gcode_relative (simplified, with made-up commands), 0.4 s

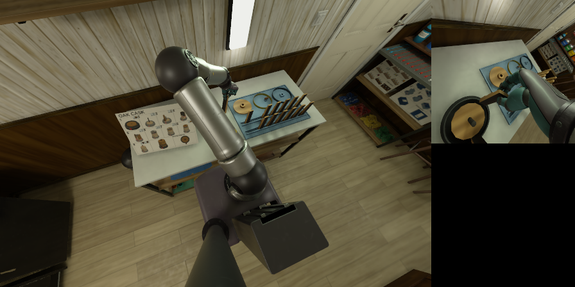R 574 -150 253, -3 10 -99, 51 -85 -10, 7, tips 14 36 124, 23 58 125, 6 58 125, -10 42 57, -22 41 52. Base. Camera 1 132 919, 41 -15 -90, -35 -94 0

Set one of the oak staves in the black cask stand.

G91 G1 X-1.8 Y1.4 Z-33.8 A0.3 B0.4 C-0.1 S0.0
